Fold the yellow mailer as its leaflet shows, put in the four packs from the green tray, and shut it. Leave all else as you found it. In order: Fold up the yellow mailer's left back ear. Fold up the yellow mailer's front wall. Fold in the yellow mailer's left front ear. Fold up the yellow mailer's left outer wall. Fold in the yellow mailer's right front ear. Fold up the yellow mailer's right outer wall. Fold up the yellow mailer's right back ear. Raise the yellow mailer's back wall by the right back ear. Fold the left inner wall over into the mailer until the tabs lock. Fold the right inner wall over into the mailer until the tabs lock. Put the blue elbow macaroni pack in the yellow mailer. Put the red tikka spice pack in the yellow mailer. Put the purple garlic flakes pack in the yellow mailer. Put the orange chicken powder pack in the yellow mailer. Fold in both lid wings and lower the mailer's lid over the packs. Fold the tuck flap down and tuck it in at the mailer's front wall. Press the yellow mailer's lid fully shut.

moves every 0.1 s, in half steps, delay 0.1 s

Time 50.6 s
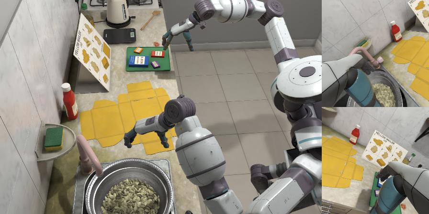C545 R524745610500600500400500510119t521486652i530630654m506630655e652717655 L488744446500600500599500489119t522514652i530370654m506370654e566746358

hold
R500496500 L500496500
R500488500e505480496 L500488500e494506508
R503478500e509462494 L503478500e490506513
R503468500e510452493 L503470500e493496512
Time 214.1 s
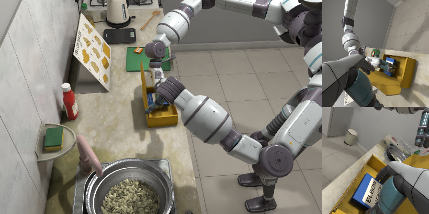C545 R497789553490599498515500401086t522505653i530611655m506611654e561697662 L493740505446582521468503405119t521514652i530370654m505370654e599732416

R501530498t500508500i500495500m500497500e498516496
R499512502t500503500i500498500m500499500
R500508503t500499500i500501500m500501500
R502508501
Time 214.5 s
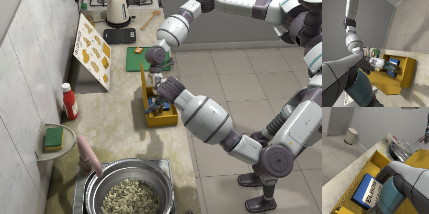C545 R497794553489599498515500401088t522504653i530612654m506612654e561700661 L493740505446582521468503405119t521514652i530370654m505370654e599732416

Rt500499500i500501500m500501500
Ri500501500m500501500
Rt500497500i500503500m500503500
Rt500494500i500507500m500505500
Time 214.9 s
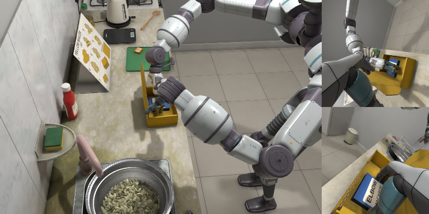C545 R498794553490599498515499401090t521503653i529613654m506613654e561700661 L493740505446582521468503405119t521514652i530370654m505370654e599732416

Rt500496500i501508500
hold
R499502502t500499500i501504500
R499500502i501502500
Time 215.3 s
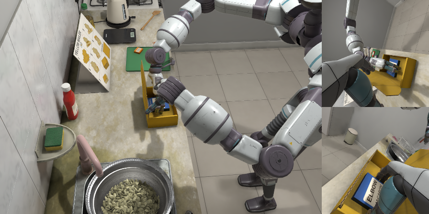C545 R498795553490599498515499401100t521499653i530620655m506618654e561700661 L493740505446582521468503405119t521514652i530370654m505370654e599732416

R500490503t500502500i500497500m500497500
R502472501t500506500i500492500m500493500
R504448501t500509500i500489500m500490500e504468508
R510422500t500510500i500489500m500489500e507452513
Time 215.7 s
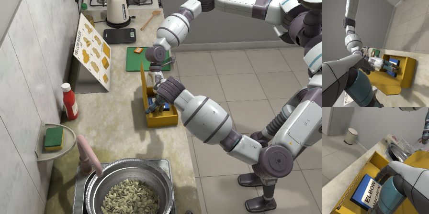C545 R498789554490599498515500401088t521504653i530613655m506611654e561697663 L493740505446582521468503405119t521514652i530370654m505370654e599732416

R513406513t500509500i500490500m500495500e515446524
R515416537500502497500t500503500i500495500m500495500e525454539
R512438567500504497500t500502500i500496500e536472555
R507470593501506496500t500500499i500498500m500499500e544492564
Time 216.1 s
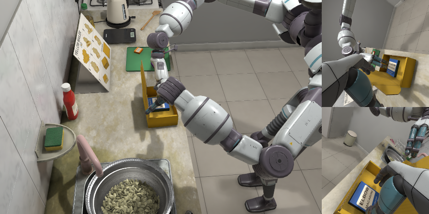C545 R501771561490599498514500401072t522511654i530604655m506604654e567687671 L493741504446582521468503405119t521514652i530370654m505370654e599732416

R503494608499506494500t500505500i500495500m500499500e547502564
R500502611499508494500t500501500i500499500e549504561
R500502608501508496500i500501500e549504555
R501500607501506496500t500499500e548506552
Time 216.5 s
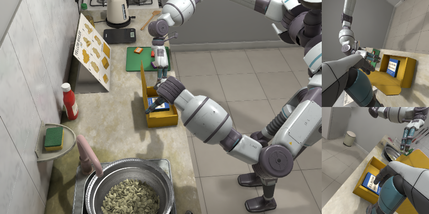C545 R501770585493600499508499400068t522514653i530601655m506603654e578687685 L493740505446582521468503405119t521514652i530370654m505370654e599732416

R500504608501506496500e546510548
R499508610501506496500e544512544
R496504610502506497500e544506538
R497508609502506497500e540506533
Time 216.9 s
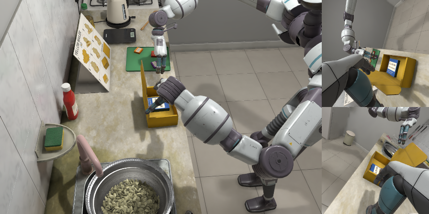C545 R500771609495600499504499400069t522513653i530602655m506603654e588690696 L493740505446582521468503405119t521514652i530370654m505370654e599732416

R497506609500504497500e540504530
R499510610501504496500
R496506608502504497500
R496506608502504497500e530506520
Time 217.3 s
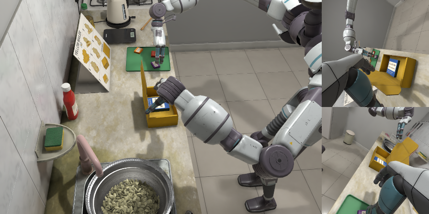C545 R499772633497600499501499400069t522513653i530602655m506603654e596692702 L493740505446582521468503405119t521514652i530370654m505370654e599732416

R496506610502506497500e527500518
R497506609501506498500e519504515
R497510606500504497500e517508511
R496522598501504496500e508510503
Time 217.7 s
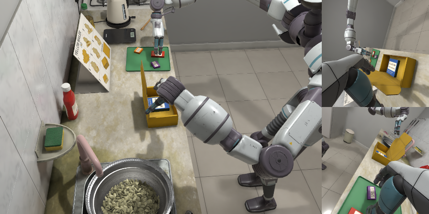C545 R498774657499600499497499400069t522513653i530602655m506603654e600693705 L493740505446582521468503405119t521514652i530370654m505370654e599732416

R497534576
R498544539503502500500
R498542509
R500522497
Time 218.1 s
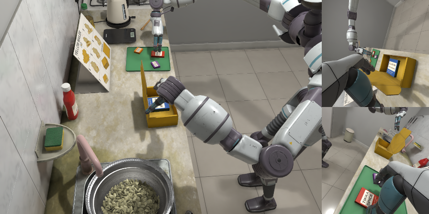C545 R498783668500600499495499400069t522513653i530602655m506603654e600697705 L493740505446582521468503405119t521514652i530370654m505370654e599732416

hold
hold
R500500500
R500510500
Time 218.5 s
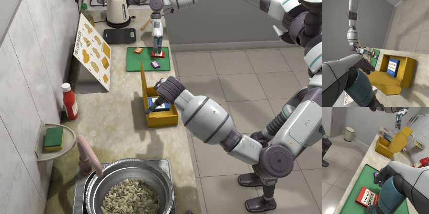C545 R498783667500600500495500400069t522513653i530602655m506603654e600697705 L493740505446582521468503405119t521514652i530370654m505370654e599732416

R500528500500498500500
R500544500500496500500
R499546502e487512490
R499536502t500503500i500497500m500497500
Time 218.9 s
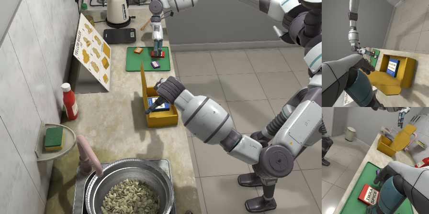C545 R498791667500600500497500400069t522513653i530602655m506603654e598700703 L493740505446582521468503405119t521514652i530370654m505370654e599732416

R500518500t500505500i500495500m500495500
R503508500i500495500m500495500
R500500500t500504500i500495500m500495500
R500502500t500504500i500495500m500495500
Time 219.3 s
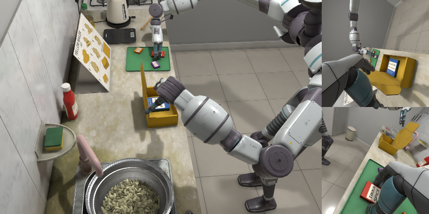C545 R498794667500600500497500400059t522518653i530597655m506597654e597700703 L493740505446582521468503405119t521514652i530370654m505370654e599732416

Rt500504500i500495500m500495500
R500502500t500504500i500495500m500495500
R500502500t500499500i500499500m499500500
R500504500t500504500i500498500m499500500
Rt500508499i500496499m500499499
R499506502t500511498i500494499m500497499
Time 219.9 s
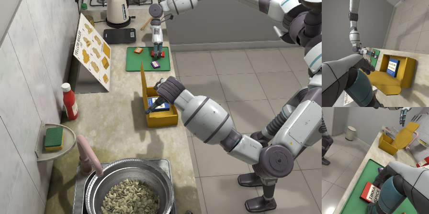C545 R498794667500600500497500400052t522521653i530593655m505593655e597701703 L493740505446582521468503405119t521514652i530370654m505370654e599732416

hold
R500498500t500510499i499492499m500495500
R500474500
R500450500t501510499
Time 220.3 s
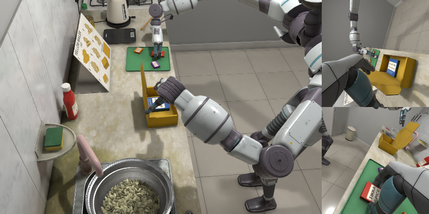C545 R498794667500600500497500400050t521522653i530592654m505592655e598700703 L493741505446582521468503405119t521514652i530370654m505370654e599732416

R500436500e511470509
R503448500
R500472500
hold
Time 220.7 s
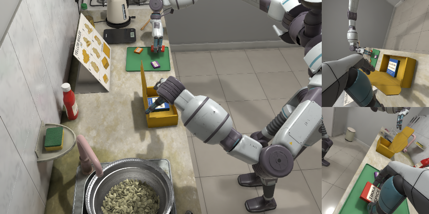C545 R498782667499600500497500400050t522521653i529591654m505592655e600696705 L493740505446582521468503405119t521514652i530370654m505370654e599732416

hold
hold
hold
R504480485
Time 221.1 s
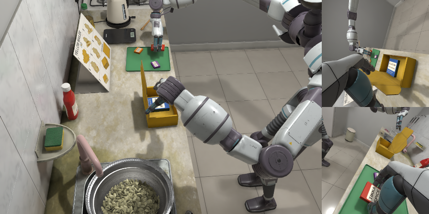C545 R498782668500600500497500400050t522521653i529591654m505592655e600696705 L493740505446582521468503405119t521514652i530370654m505370654e599732416

R504462468
R504452442500508500500
R505454421500518500500e517478511
R506468404498526499500e514478508
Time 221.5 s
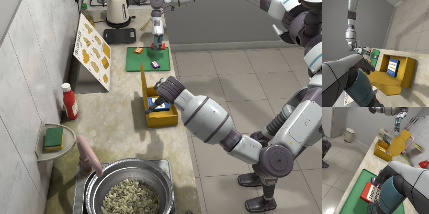C545 R499774658500600500492500400050t522521653i529591654m505592655e602692707 L493740505446582521468503405119t521514652i530370654m505370654e599732416

R503482394498534499500e511484506
R501492390500538500500e502488501
R500494389499538502500e497482498
R502492388498538503500e490476493
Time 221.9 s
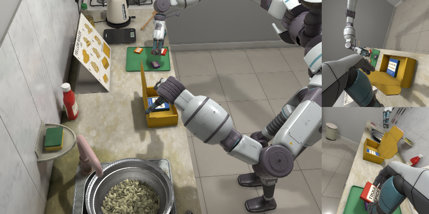C545 R500770635501600501467501405050t522521653i529591654m505592655e602688706 L493741505446582521468503405119t521514652i530370654m505370654e599732416

R502490388499538502500e483472487
R503492391499538502500e471468478
R502494393499536502500e463464472
R501494397499536502500e458460466
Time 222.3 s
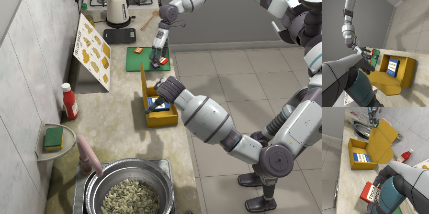C545 R501769612501600501442501419050t522521653i529591654m505592655e596681702 L493740505446582521468503405119t521514652i530370654m505370654e599732416

R501496400499534502500e455480463
R501494403499536502500e457510467
R503500404499538502500e451524462
R503502404499538502500e444516452
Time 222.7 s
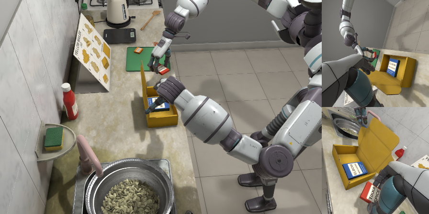C545 R502768590501600500422501437050t522521653i529591654m505592655e586681693 L493740505446582521468503405119t521514652i530370654m505370654e599732416

R502500406499538502500e439506441
R503502407502538501500e435504433
R505504405502538501500e433506426
R502512408500538500500e434510419
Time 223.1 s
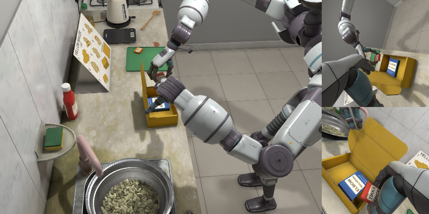C545 R503768569501600500408500462050t522521653i529591654m505592655e572682679 L493740505446582521468503405119t521514652i530370654m505370654e599732416

R500520414499536502500e437512414
R496542439500526500500
R490566470502512501500
R489574491e484540478
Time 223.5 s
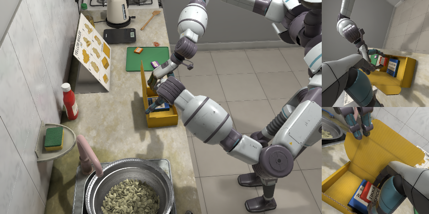C545 R503775554501600500401501483050t522521653i529591654m505592655e562687664 L493741504446582521468503405119t521514652i530370654m505370654e599732416

R490568500e491534486
R494550501
R499536502t500510499i501495500m500497499
R500520500t500505500i500498500m500499500
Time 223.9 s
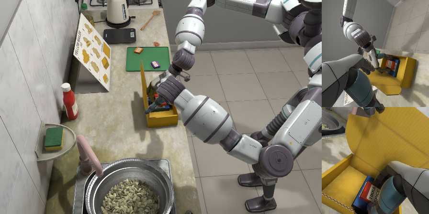C545 R501788553500600500401500484050t522521653i529591654m505592655e561694662 L493740505446582521468503405119t521514652i530370654m505370654e599732416

R500510500t500499500i499500500m500501500
R502506501i499500500
Rt500499500i500501500m500501500
Rt500499500m500501500
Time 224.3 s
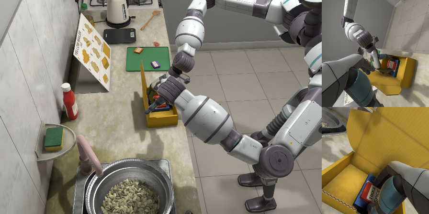C545 R501789553500600500401500484053t521520653i529593655m505593655e561694661 L493740505446582521468503405119t521514652i530370654m505370654e599732416

Rt500497500i500502500m500502500
Rt500494500i500506500m500507500
Rt500493500i501508500m500508500
Rt500493500i501507499m501507499
Rt500499500i501506500
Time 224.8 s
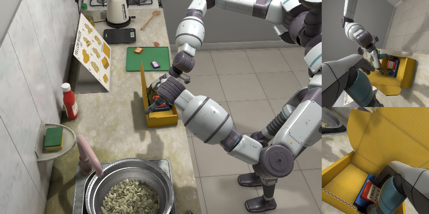C545 R501789553500600500401499484064t521515653i530599654m506600654e561695662 L493740505446582521468503405119t521514652i530370654m505370654e599732416

R499504502i500504500
hold
R499500502i500502500m500498501
R499492502t500503500i500499500
R502472501t500504500i500495500m500495500
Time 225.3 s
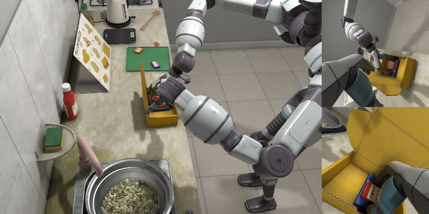C545 R501789553500600500401499484066t521515653i530602654m506601654e561694662 L493740505446582521468503405119t521514652i530370654m505370654e599732416

R505448504t500501500i500500501m499500500e506466509
R513420510t500504500i500498500m500499500e513448520
R514412528500498500500t500501500i500498500m500498500e525448537
R503438565501494498500t500502500m500499500e543466563
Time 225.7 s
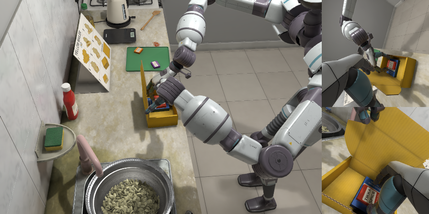C545 R502776555499600500401499483060t521519653i530599655m506599654e564685667 L493740505446582521468503405119t521514652i530370654m505370654e599732416

R490474598500492497500t500499500i500499500e556484578
R484496613498492499500t500501500i500499500m500499500e564496581
R481500614500492500500t500506500i500496500m500498500e564500577
R484502613501490498500t500499500i500499500m500499500e565502573
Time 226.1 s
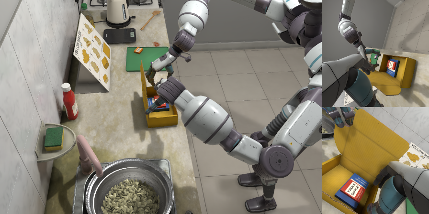C545 R500770576499600500403499478057t522520653i530597655m506598654e577683684 L493740505446582521468503405119t521514652i530370654m505370654e599732416

R488504611501490498500t500499500m500499500e568504570
R489504613500492500500e568504562
R492506612500492500500e567504557
R494512614498492499500e565506553
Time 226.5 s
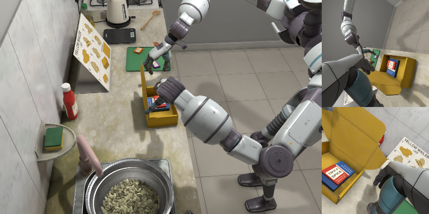C545 R497771600500600500404500471056t521520653i530596655m506596654e591684698 L493740504446582521468503405119t521514652i530370654m505370654e599732416

R494512614498492499500e563506546
R494510614500492500500
R494508609500492500500
R498528604501492498500
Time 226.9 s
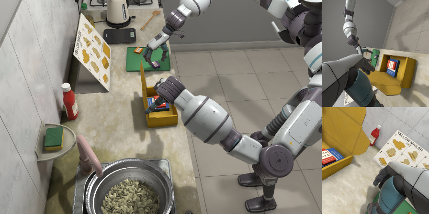C545 R495773625500600499406499465056t521520653i530596655m506596654e605686708 L493740505446582521468503405119t521514652i530370654m505370654e599732416

R496534585500492500500e531512519
R496544548
R499546514
R498526499
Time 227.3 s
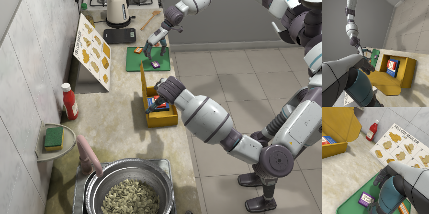C545 R494781640500600499408500460056t521520653i530596655m506596654e608689710 L493740505446582521468503405119t521514652i530370654m505370654e599732416

R500506497
hold
hold
hold
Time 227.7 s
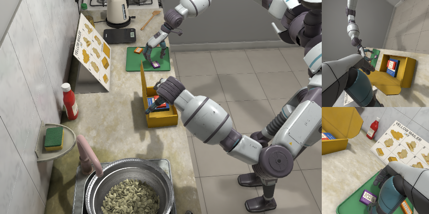C545 R494783640500600499408500461056t521520653i530596655m506596654e608690710 L493740505446582521468503405119t521514652i530370654m505370654e599732416

hold
R497502500
hold
R498500499
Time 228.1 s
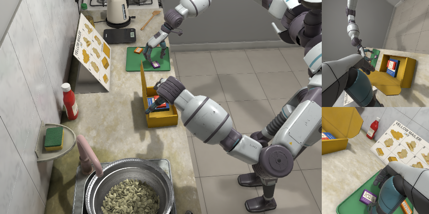C545 R494783640500600499408500461056t521520653i530596655m506596654e608690710 L493740505446582521468503405119t521514652i530370654m505370654e599732416

hold
hold
R500522500
R500542500
R500550500
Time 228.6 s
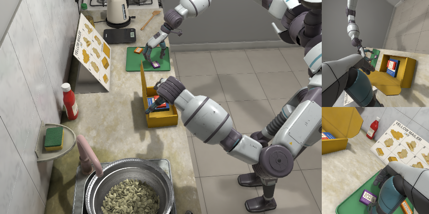C545 R494787639500600499408500461056t521520653i530596655m506596654e606691709 L493740505446582521468503405119t521514652i530370654m505370654e599732416

R497540500t500501500i500498500m500498500e488506493
R500524500t500505500i500495500m500495500
Ri500495500m500495500
R502502501t500504500i500495500m500495500
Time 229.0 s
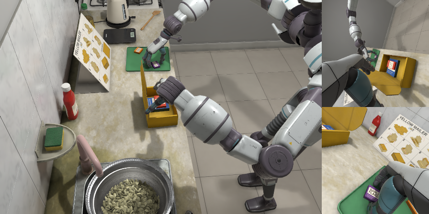C545 R494794639500600499408500461050t522523653i530592655m506593654e605692708 L493740505446582521468503405119t521514652i530370654m505370654e599732416

R500502500t500504500i500495500m500495500
R500504500t500504500i500495500m500495500
Rt500504500i500495500m500495500
R500504500t500504500i500495500m500495500
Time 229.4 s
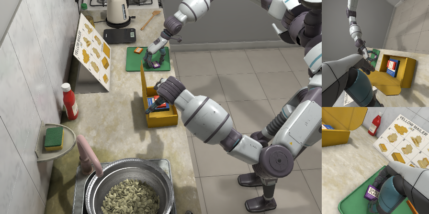C545 R494794639500600499408500461040t522527653i530586655m506587654e604692708 L493740505446582521468503405119t521514652i530370654m505370654e599732416

Rt500501500i500499500m500500499
R500506500t500506499i500498499m500500499
R500508500t501510498i500495499m500498499
Rt501511498i500494499
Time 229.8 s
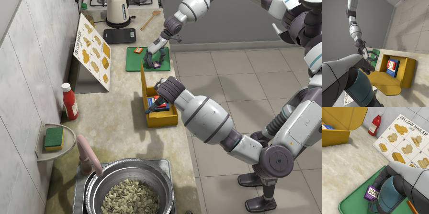C545 R494794639500600499408500461038t521528653i530585654m506586654e604692708 L493740505446582521468503405119t521514652i530370654m505370654e599732416

R499504502t501511498i500493499m500496500
R499484502t501511498m500496499
R499458502
R500440500
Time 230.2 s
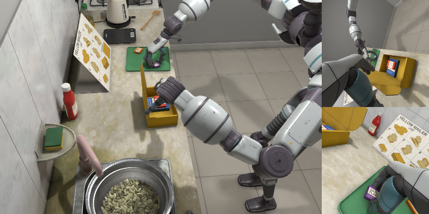C545 R493790640500600499408500461036t521528653i530585655m506585654e606692709 L493741505446582521468503405119t521514652i530370654m505370654e599732416

R503442500
R503466500
hold
hold
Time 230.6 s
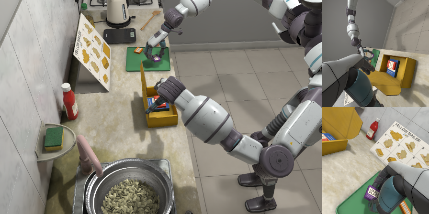C545 R494782640500600499408500461036t521528653i530584655m506585654e608690710 L493740505446582521468503405119t521514652i530370654m505370654e599732416

R497502500
hold
hold
R503498500
